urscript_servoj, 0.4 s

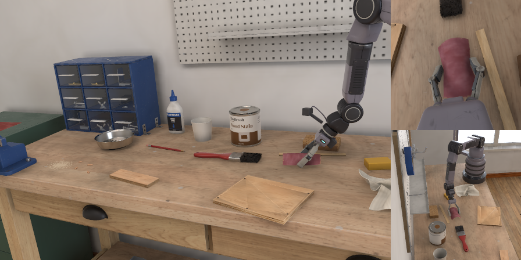R joints -6 70 101 -59 -36 -168, 491 154 14, 37 55 -75, 83 -56 0, 59. Camera -445 760 477, 91 -28 -30, -32 -94 -9
servoj([-0.1083, 1.2174, 1.7695, -1.0313, -0.6255, -2.9373])
rq_move(90)

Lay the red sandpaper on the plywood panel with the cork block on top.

servoj([-0.1261, 1.1676, 1.8065, -1.0501, -0.6145, -2.9013])
rq_move(94)
